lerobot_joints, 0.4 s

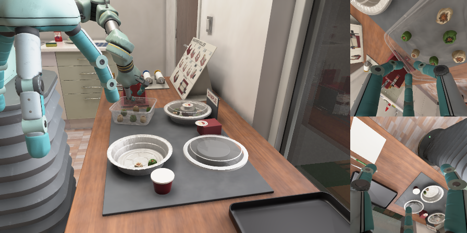R joints 124 79 -85 133 -116 146 93, 269 -360 314, 0 0 -100, 0 100 0, 142, tips 0 -82 147, 71 41 147, -71 41 147. L joints 103 40 -123 125 -148 111 -64, 446 301 98, 21 47 -86, -35 -78 -52, 26, tips 0 21 147, 18 -11 146, -18 -11 147. Torso joints 400. Base. Camera 331 -656 425, 27 87 -41, 96 -29 2
{"right_j1.pos": 123.9, "right_j2.pos": 78.5, "right_j3.pos": -85.1, "right_j4.pos": 133.2, "right_j5.pos": -115.9, "right_j6.pos": 146.1, "right_j7.pos": 92.9, "right_grip.pos": 100, "right_thumb_x.pos": 0.0, "right_thumb_y.pos": -81.8, "right_thumb_z.pos": 146.7, "right_index_x.pos": 70.7, "right_index_y.pos": 40.8, "right_index_z.pos": 146.7, "right_middle_x.pos": -70.7, "right_middle_y.pos": 40.8, "right_middle_z.pos": 146.7, "left_j1.pos": 103.3, "left_j2.pos": 40.3, "left_j3.pos": -123.2, "left_j4.pos": 124.8, "left_j5.pos": -147.7, "left_j6.pos": 111.3, "left_j7.pos": -64.3, "left_grip.pos": 19, "left_thumb_x.pos": 0.0, "left_thumb_y.pos": 21.2, "left_thumb_z.pos": 146.8, "left_index_x.pos": 18.3, "left_index_y.pos": -10.6, "left_index_z.pos": 146.4, "left_middle_x.pos": -18.4, "left_middle_y.pos": -10.6, "left_middle_z.pos": 146.6, "t1.pos": 399.5, "forward.pos": 0.0, "left.pos": 0.0, "turn_left.pos": 0.0}

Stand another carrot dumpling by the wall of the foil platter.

{"right_j1.pos": 123.9, "right_j2.pos": 78.5, "right_j3.pos": -85.1, "right_j4.pos": 133.2, "right_j5.pos": -115.9, "right_j6.pos": 146.1, "right_j7.pos": 92.9, "right_grip.pos": 100, "right_thumb_x.pos": 0.0, "right_thumb_y.pos": -81.8, "right_thumb_z.pos": 146.7, "right_index_x.pos": 70.7, "right_index_y.pos": 40.8, "right_index_z.pos": 146.8, "right_middle_x.pos": -70.7, "right_middle_y.pos": 40.8, "right_middle_z.pos": 146.8, "left_j1.pos": 96.8, "left_j2.pos": 40.1, "left_j3.pos": -125.1, "left_j4.pos": 121.3, "left_j5.pos": -152.3, "left_j6.pos": 107.2, "left_j7.pos": -61.4, "left_grip.pos": 19, "left_thumb_x.pos": 0.0, "left_thumb_y.pos": 21.8, "left_thumb_z.pos": 146.8, "left_index_x.pos": 19.0, "left_index_y.pos": -10.6, "left_index_z.pos": 146.4, "left_middle_x.pos": -19.1, "left_middle_y.pos": -11.3, "left_middle_z.pos": 146.6, "t1.pos": 399.5, "forward.pos": -0.1, "left.pos": 0.0, "turn_left.pos": 0.0}
